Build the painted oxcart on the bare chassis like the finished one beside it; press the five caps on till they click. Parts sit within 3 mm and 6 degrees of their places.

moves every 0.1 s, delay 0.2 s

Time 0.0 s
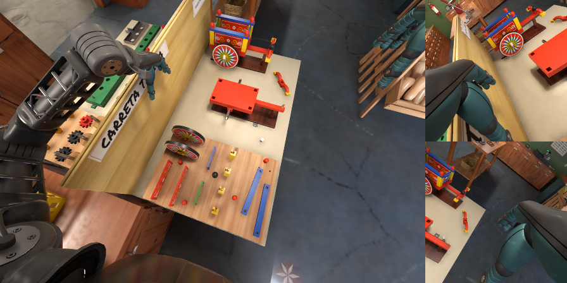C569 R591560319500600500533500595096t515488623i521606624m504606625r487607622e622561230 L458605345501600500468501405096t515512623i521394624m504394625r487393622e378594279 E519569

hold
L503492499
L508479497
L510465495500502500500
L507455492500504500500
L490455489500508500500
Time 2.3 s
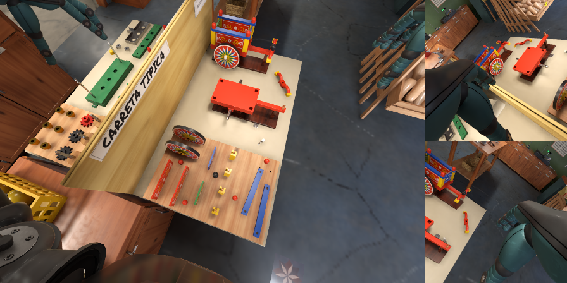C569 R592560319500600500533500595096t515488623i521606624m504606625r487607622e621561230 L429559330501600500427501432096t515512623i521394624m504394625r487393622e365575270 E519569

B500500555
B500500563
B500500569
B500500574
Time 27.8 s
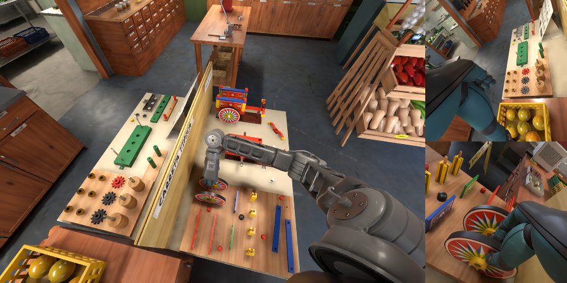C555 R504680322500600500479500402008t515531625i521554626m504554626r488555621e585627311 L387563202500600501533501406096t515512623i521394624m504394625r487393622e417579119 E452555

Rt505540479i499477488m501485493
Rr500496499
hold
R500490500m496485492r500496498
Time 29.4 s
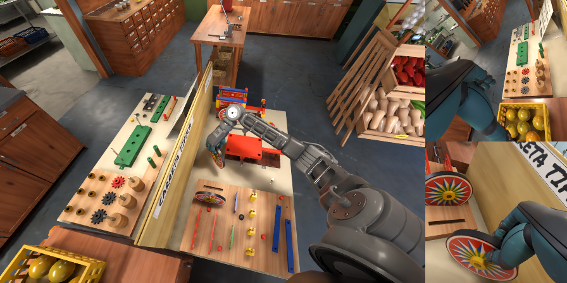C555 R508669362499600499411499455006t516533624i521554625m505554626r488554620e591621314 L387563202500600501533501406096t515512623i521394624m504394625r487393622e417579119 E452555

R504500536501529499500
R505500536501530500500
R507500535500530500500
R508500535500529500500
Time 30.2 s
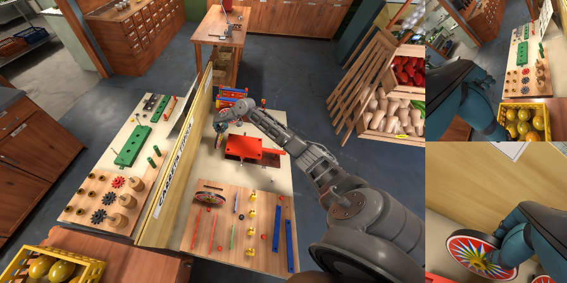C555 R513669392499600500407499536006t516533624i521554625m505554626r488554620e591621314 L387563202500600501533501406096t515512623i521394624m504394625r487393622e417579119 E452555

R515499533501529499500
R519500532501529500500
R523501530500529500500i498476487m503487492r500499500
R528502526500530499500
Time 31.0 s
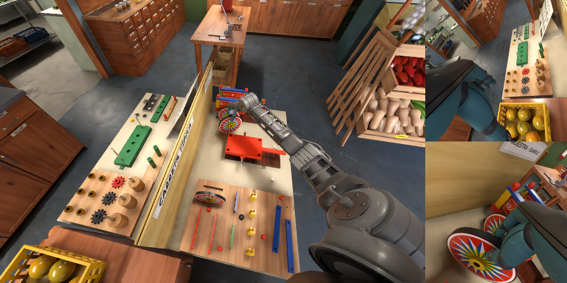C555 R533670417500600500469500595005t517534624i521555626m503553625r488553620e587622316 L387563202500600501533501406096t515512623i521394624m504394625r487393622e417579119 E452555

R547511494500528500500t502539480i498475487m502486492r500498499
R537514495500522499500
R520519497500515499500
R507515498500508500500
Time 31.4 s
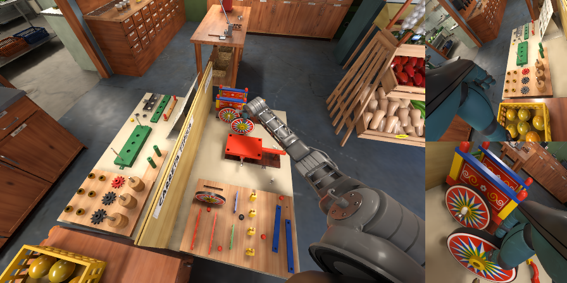C555 R553674416500600500510500599005t517534624i521554626m505553625r488553620e592625310 L387563202500600501533501406096t515512623i521394624m504394625r487393622e417579119 E452555

R502507499m499485491
hold
R499499500500500499500
R499499500m503487493r500499500
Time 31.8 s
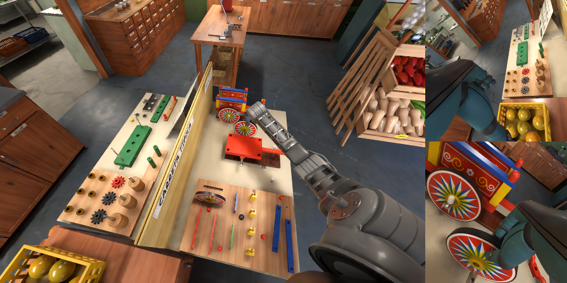C555 R556680415500600500521500598005t517533624i521554626m502553625r488552620e591627308 L387563202500600501533501406096t515512623i521394624m504394625r487393622e417579119 E452555

hold
R499500500498494500500
R497501499496487500500t501539480m502486492r500498499
R498501498496488500500
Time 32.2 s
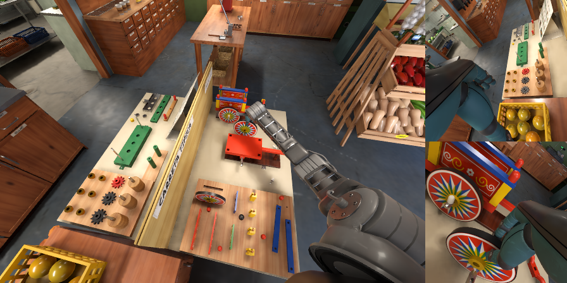C555 R556680415501600500520500598005t517534624i521554626m503553625r488553621e591627309 L387563202500600501533501406096t515512623i521394624m504394625r487393622e417579119 E452555

R499501496497495500500
R499500495498499500500t500539480m497485491
R499500495498500501500
R499500494497500501500
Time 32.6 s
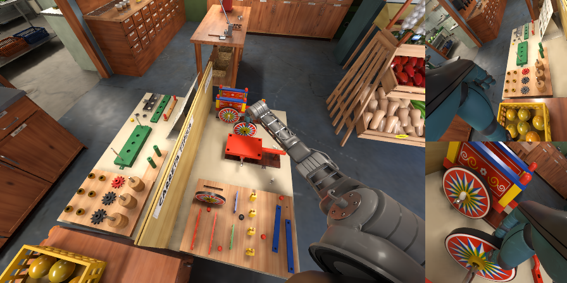C555 R555680413501600495507505600005t516533624i522554625m508553625r487553621e593626309 L387563202500600501533501406096t515512623i521394624m504394625r487393622e417579119 E452555

R499501493
R498500494498500500500
R499499495m501486493r501498500
R499498496
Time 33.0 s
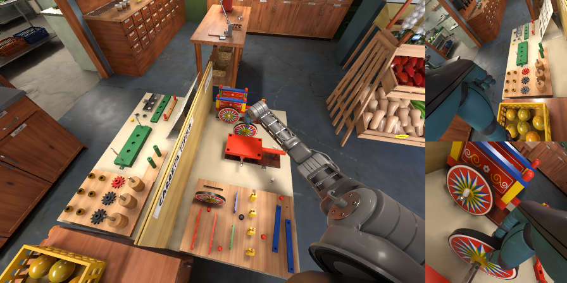C555 R555681411501600492507508599005t515533624i521554625m504553625r487552620e594626309 L387563202500600501533501406096t515512623i521394624m504394625r487393622e417579119 E452555

R499498495
R498498494
R499499495
R498499495i498477488m499485492r500497499
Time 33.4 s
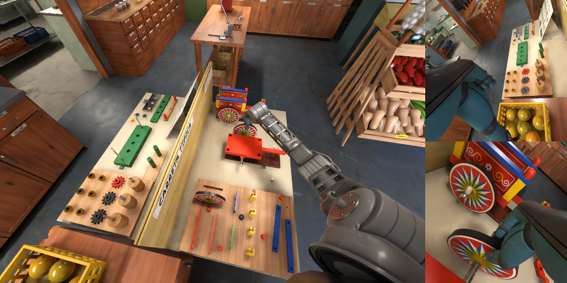C555 R554680408501600492507508599006t515533624i521554625m506553625r488553621e595627307 L387563202500600501533501406096t515512623i521394624m504394625r487393622e417579119 E452555

R498498494
R499498494
R499499495i498476487m501486492r500497499
R499499495
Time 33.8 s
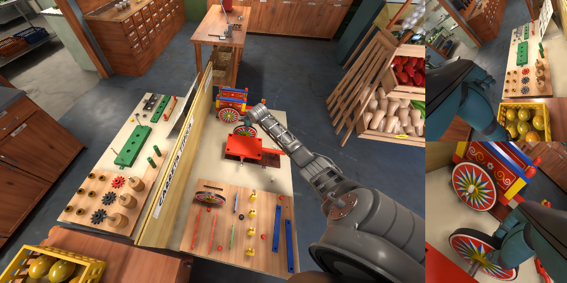C555 R554680406501600491507508599005t515533624i520554625m503553625r488552621e596628305 L387563202500600501533501406096t515512623i521394624m504394625r487393622e417579119 E452555

R499499494499500500500
R498498494
R498498494500500500500t501540479i497478488m497485491r501497499
R498498494501500500500
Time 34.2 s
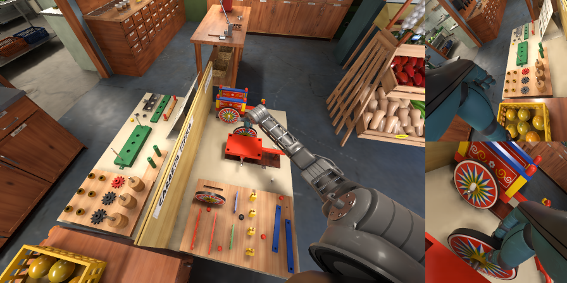C555 R553681403501600491507509599006t516532624i522553625m509553625r487552621e597628304 L387563202500600501533501406096t515512623i521394624m504394625r487393622e417579119 E452555

R498498494502500500500
R499498495502500500500i497477488m502488494
R499498494502500500500
R498498494502500500500
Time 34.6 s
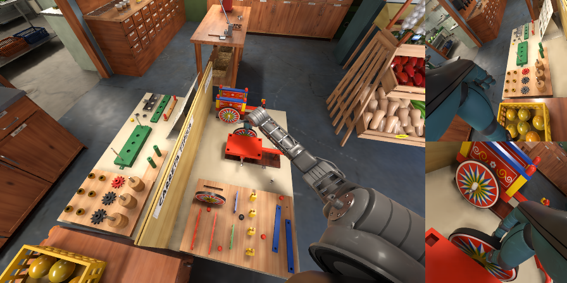C555 R553680401501600494507506600005t516533624i522554625m502552625r488551621e598629302 L387563202500600501533501406096t515512623i521394624m504394625r487393622e417579119 E452555

R498498496m499486492r500496498
hold
R500500500500500500500
R499499500m502488494
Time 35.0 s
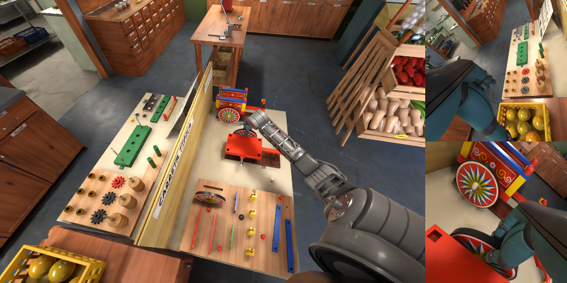C555 R552680399501600496508504600006t516533624i522554625m504553625r488551621e600630300 L387563202500600501533501406096t515512623i521394624m504394625r487393622e417579119 E452555

hold
R499499500
hold
hold
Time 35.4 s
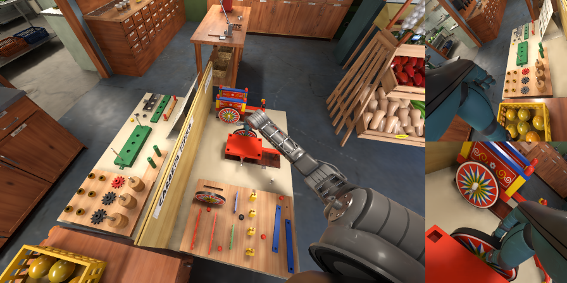C555 R552680399502600496508503600005t516533624i522554625m503552625r487551621e600630300 L387563202500600501533501406096t515512623i521394624m504394625r487393622e417579119 E452555

Rt500539481i497478489
R499499500499499500500t499520493i498489495m501494497r501498499
Rt500499500i500501500m500501500r500501500
Rt500498500i501502500m500502500r500503500
Rt500496500i501504500m500504500r500505500
Rt499491499i500512499m500510499r500515500
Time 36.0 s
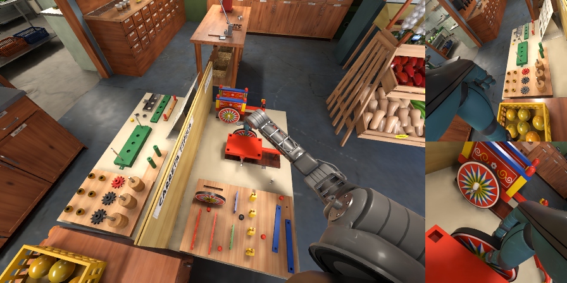C555 R552680399502600496507504600010t516531625i522556626m503554625r487552621e599630300 L387563202500600501533501406096t515512623i521394624m504394625r487393622e417579119 E452555

Rt499486499i500519499m501516499r500519501
Rt499491500i499514500m501516500
Rt500497500i499507500m501510501r500508500
Rr500503500
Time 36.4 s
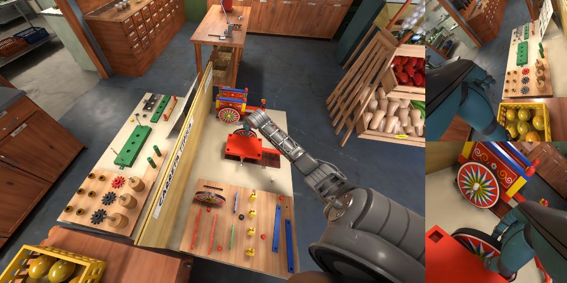C555 R552680399502600496507504600033t515521624i522570625m503566624r487568622e599630300 L387563202500600501533501406096t515512623i521394624m504394625r487393622e417579119 E452555

Rt500502500i500499500
hold
R500499500
R500490500
R500476500
R495471490
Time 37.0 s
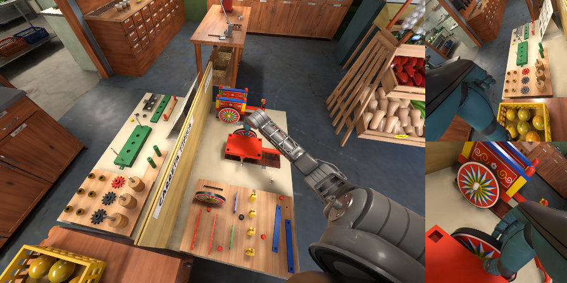C555 R552680399502600495507504600037t515521624i521573625m504573625r487573622e600630300 L387563202500600501533501406096t515512623i521394624m504394625r487393622e417579119 E452555

R485474473500501501500
R476484457500502501500
R472492449500502500500
R470497446500502500500
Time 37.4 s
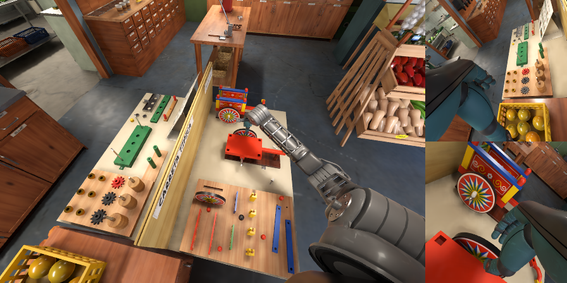C555 R549669394501600496507504600037t515521624i521573625m504573625r487573622e602629299 L387563202500600501533501406096t515512623i521394624m504394625r487393622e417579119 E452555

R470498446501502500500e498511480
R469498446501502500500e497510483
R469499446500503500500e493511484
R469499445500503500500
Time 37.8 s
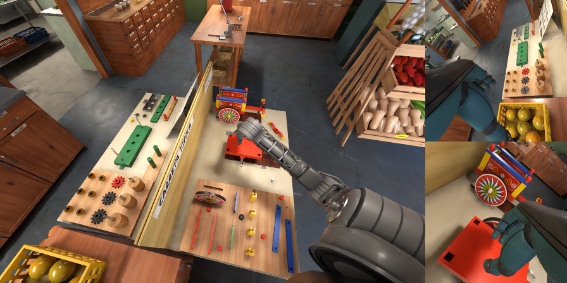C555 R535667368501600498511502599037t515521624i521573625m504573625r487573622e602636287 L387563202500600501533501406096t515512623i521394624m504394625r487393622e417579119 E452555

R469498446500502500500
R470498446500502500500
R469498446500502500500
R469498445500502500500e479512487
